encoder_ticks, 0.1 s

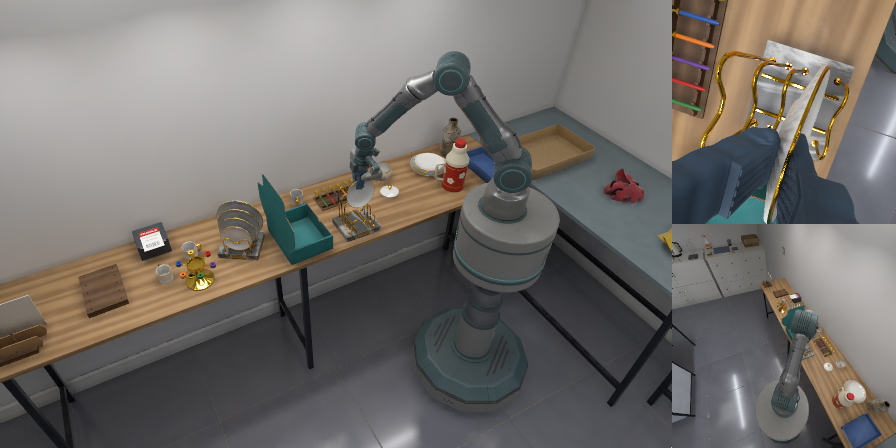R joints -16 32 109 -12 34 -32, 560 118 1029, 12 -9 -99, -83 54 -15, 5. Torso joints 295. Base. Camera -159 1522 2283, 37 -63 -68, -87 -50 -1
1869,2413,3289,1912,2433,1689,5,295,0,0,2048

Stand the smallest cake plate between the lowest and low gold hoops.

1835,2414,3331,1832,2383,1796,0,295,0,0,2048
